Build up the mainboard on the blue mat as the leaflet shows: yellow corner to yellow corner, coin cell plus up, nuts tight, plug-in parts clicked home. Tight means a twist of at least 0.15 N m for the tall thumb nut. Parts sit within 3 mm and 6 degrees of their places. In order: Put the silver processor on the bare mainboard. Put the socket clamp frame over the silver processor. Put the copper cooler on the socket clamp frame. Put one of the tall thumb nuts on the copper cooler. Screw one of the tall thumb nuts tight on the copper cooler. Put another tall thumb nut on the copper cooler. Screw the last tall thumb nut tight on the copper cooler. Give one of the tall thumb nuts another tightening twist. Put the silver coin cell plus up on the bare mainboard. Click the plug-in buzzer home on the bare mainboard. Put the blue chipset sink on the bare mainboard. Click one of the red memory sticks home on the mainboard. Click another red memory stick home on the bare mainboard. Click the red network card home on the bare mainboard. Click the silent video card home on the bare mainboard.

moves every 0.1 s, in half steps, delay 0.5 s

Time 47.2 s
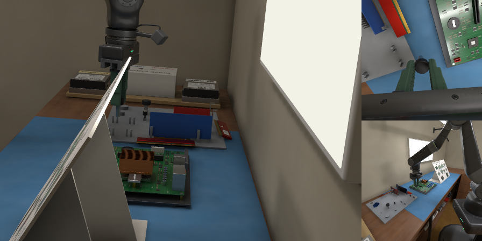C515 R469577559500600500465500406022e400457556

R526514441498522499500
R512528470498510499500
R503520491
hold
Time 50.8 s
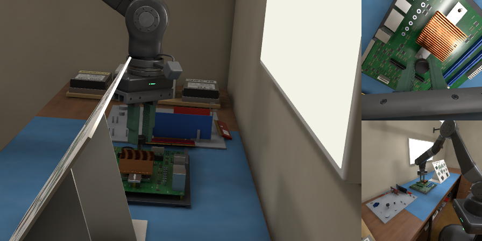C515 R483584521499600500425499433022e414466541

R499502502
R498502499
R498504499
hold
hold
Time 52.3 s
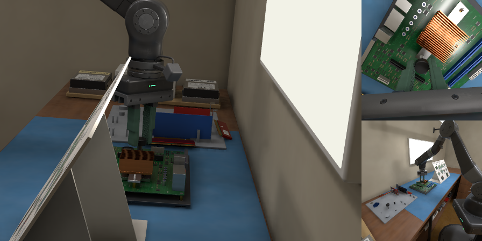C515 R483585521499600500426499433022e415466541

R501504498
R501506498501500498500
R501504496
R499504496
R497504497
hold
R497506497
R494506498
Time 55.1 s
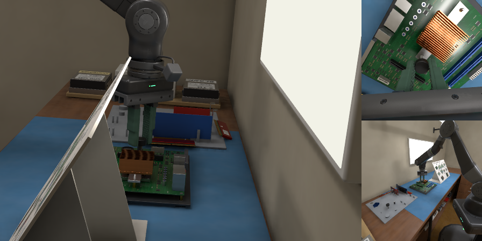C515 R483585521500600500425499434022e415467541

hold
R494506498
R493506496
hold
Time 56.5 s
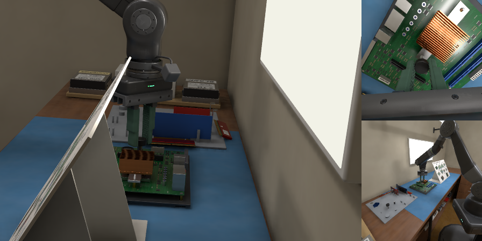C515 R483585521501600501425502434022e414466541

R496498499500610500500
R497498497500610500500
R497498497500612500500
R496498499500612500500
R496498499498612499500
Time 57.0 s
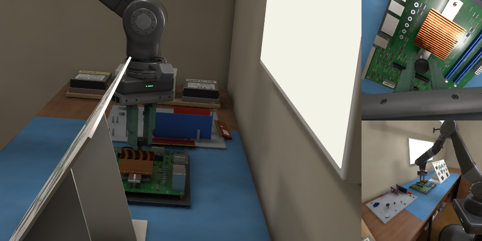C515 R483585521502600500407501463022e414466541

R496498499498612499500
R496498499500612500500
R494498498500604500500
R494498498498564499500
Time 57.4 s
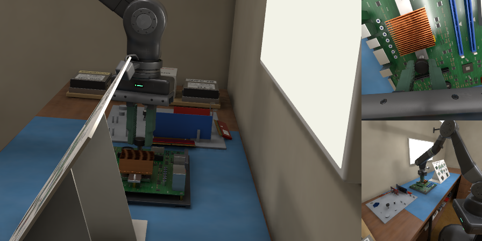C515 R483585521501600499410501544022e414466541

R494498498500524500500
hold
hold
R497498501500500500500
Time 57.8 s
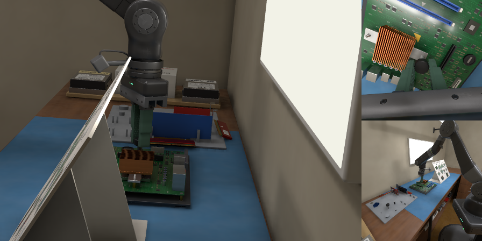C515 R483585521501600499470502596022e415466541

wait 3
R498498499500500500510
R498498499500500500509
hold
hold
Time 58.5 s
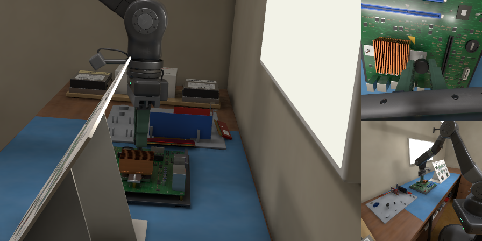C515 R483585521501600499481502598022e414466541

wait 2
R497498501500496500500
R496498501499460502500
R496498501499412502500
R496498499500388500500
R498498499500384500500
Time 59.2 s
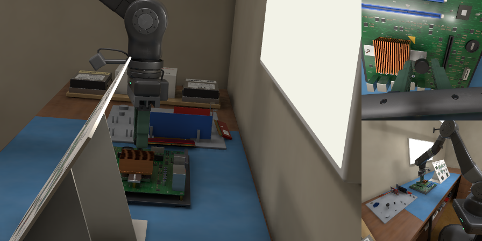C515 R483585521501600499481502598031e415466541

R497498501500384500500
R497498501500382500500
R497498501500382500500
R497498501500382500500
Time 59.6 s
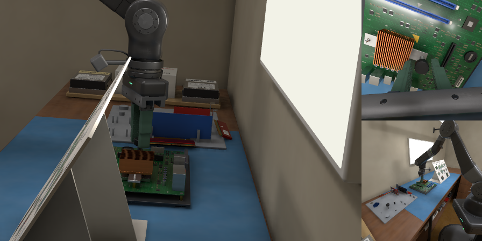C515 R483585521500600498441501581031e414466541

R497498501500384500500
R498498499500384500500
R498498499499382502500
R497498501499382502500
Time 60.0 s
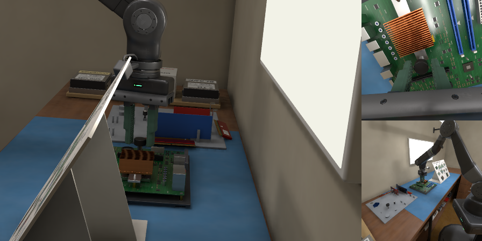C515 R483585521501600499400501506031e414466541

R497498501500382500500
R497498501500384500500
R496498501499384502500
R496498501499382502500
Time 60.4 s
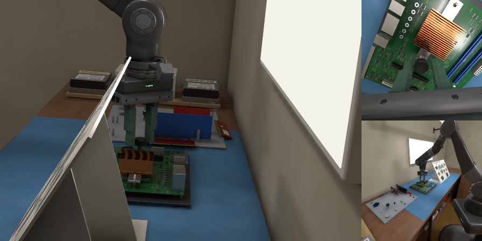C515 R483585521501600500432501427031e414466541

R498498499500382500500
R498498499500382500500
R498498499500384500500
R497498501500384500500
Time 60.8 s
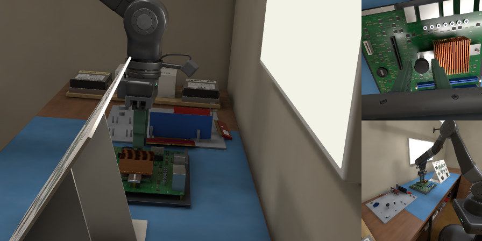C515 R483585521500600501514501401031e415466541

R497498501500382500500
R497498501500382500500
R498498499500382500500
R498498499500382500500
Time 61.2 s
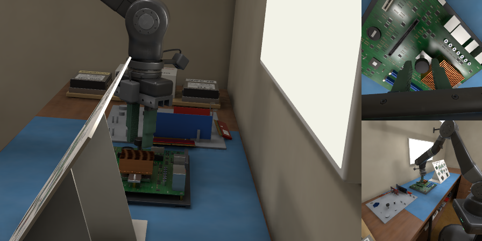C515 R483585521499600500586501448031e415467541

R498498499500384500500
R497498501500386500478
R497498501500422500500
R498498499500470500500
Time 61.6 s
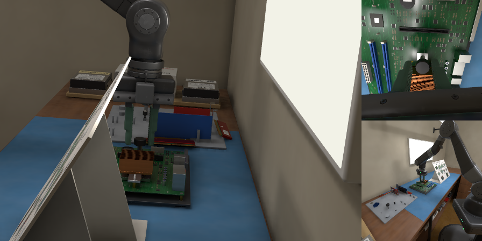C515 R483585521499600499594501534031e415467541

hold
hold
hold
R496498499498502499500
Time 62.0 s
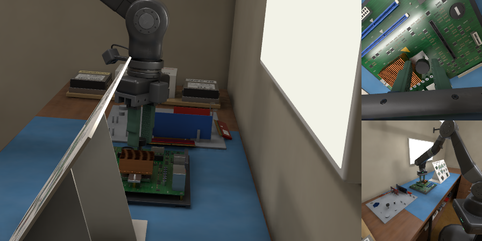C515 R483585521499600498538502593031e415466541

R496498499498540499500
R496498499500588500500
R496498499500612500500
R496498499498618499500
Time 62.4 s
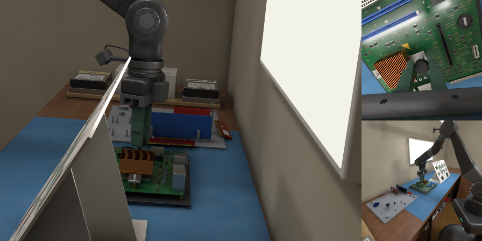C515 R483585521499600499532501595022e415466541

R496498499498618499500
R496498499500618500500
R496498499500620500500
R496498499500620500500
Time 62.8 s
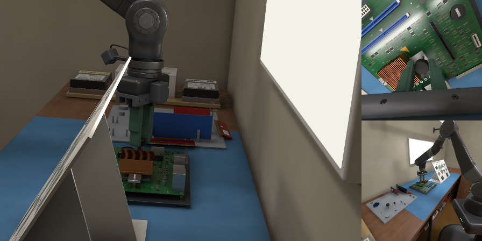C515 R483585521499600499568501573022e415466541

R496498499500620500500
R496498501498620499500
R496498501498620499500
R496498501500618500500
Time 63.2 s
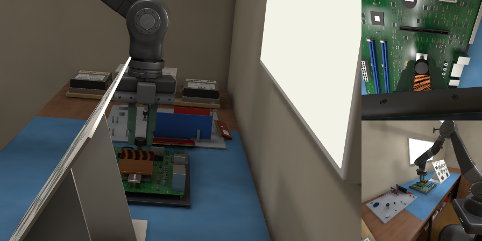C515 R483585521499600500600501494022e415467541

R496498501500618500500
R496498501500620500500
R496498501500620500500
R496498501500620500500
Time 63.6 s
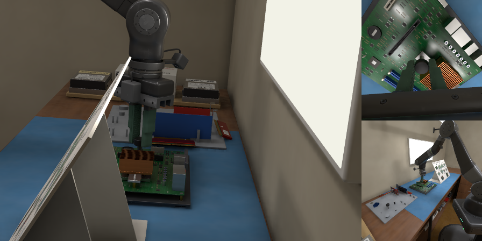C515 R483585521499600500558501419022e415466541

R496498501501620498500
R496498501501618498500
R496498501500618500500
R496498501500620500500
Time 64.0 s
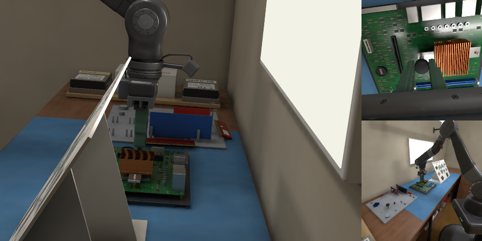C515 R483585521500600501474501403022e415466541

R496498501501620498500
R496498501501620498500
R496498501501618498500
R496498501501618498500
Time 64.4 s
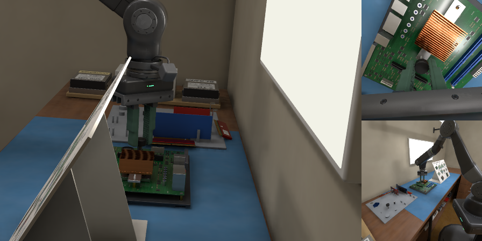C515 R483585521501600500409501459022e414466541

R496498499500620500500
R496498499498616499500
R496498499498580499500
hold
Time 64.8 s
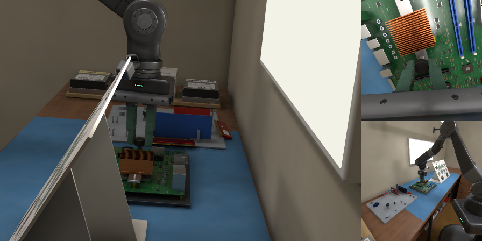C515 R483585521501600499411501545022e414466541

R496498499498508499500
hold
hold
R497498501500500500500
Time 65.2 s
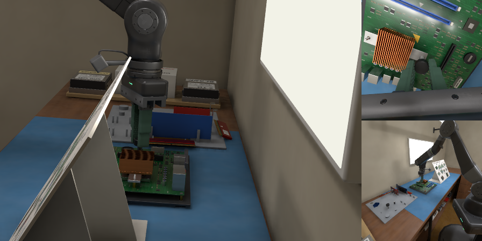C515 R483585521500600499473501596022e414466541

hold
hold
hold
R498498499500500500510
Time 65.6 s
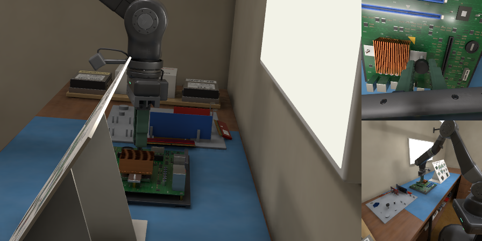C515 R483585521500600499480501598022e414466541

R498498499500500500509
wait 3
R497498501500470500500
R497498501498422499500
R498498499498392499500
R498498499500384500500
R497498501501382503500
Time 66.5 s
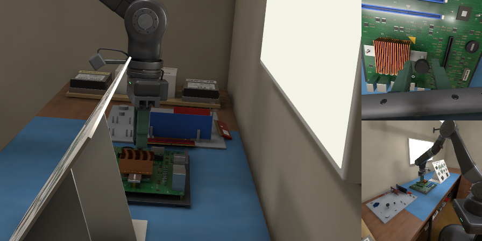C515 R483585520500600499480501598031e415466541

R497498501499382502500
R497498501500382500500
R497498501500384500500
R497498501500384500500
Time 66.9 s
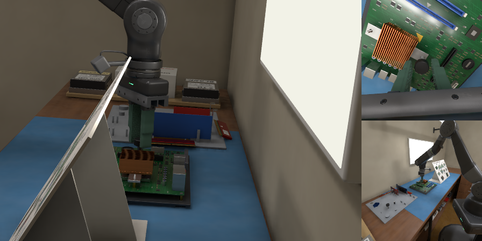C515 R483585520501600498428502570031e414466541

R497498501500382500500
R498498499500382500500
R498498499499384502500
R497498501499384502500
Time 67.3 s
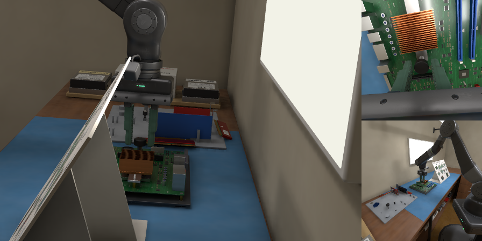C515 R483585521501600500401501488031e414466541

R497498501500382500500
R496498501500382500500
R496498499499382502500
R498498499499382502500
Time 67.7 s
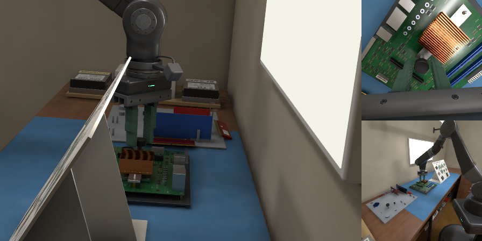C515 R483585521501600501446501416031e414466541

R497498501500384500500
R497498501500384500500
R497498501500382500500
R498498499500382500500
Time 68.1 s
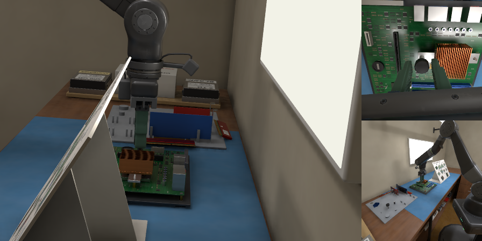C515 R483585521500600501531501405031e415466541

R498498499500382500500
R498498499500384500500
R497498501500384500500
R497498501500382500500
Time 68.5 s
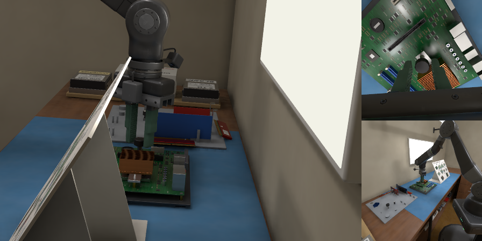C515 R483585521499600500593501464031e415467541

R498498499500382500478
R498498499500414500500
R496498501500462500500
R497498501
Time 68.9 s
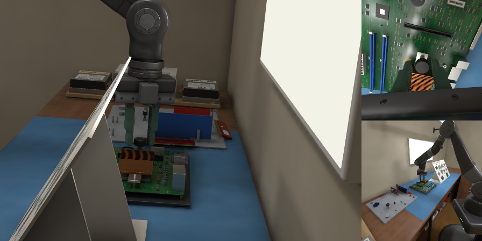C515 R483585520499600499587502549031e415467541

R496498499
hold
hold
R496498499500530500500
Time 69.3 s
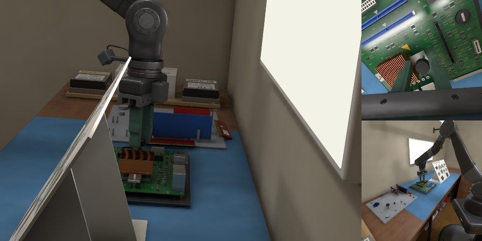C515 R483585521500600498533502594026e415466541

R496498499500578500500
R496498499500610500500
R496498499500618500500
R496498499500620500500
R496498499500620500500
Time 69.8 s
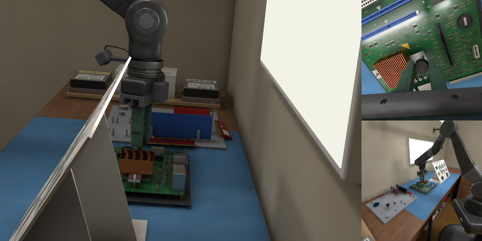C515 R483585521500600499540501592022e415466541

R496498499498620499500
R496498499498620499500
R496498501500620500500
R496498501500620500500
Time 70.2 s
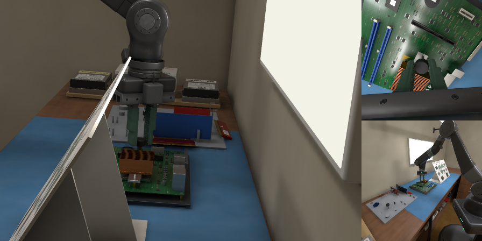C515 R483585521499600499595501531022e415467541

R496498501500620500500
R496498499500620500500
R496498499500620500500
R496498501500620500500
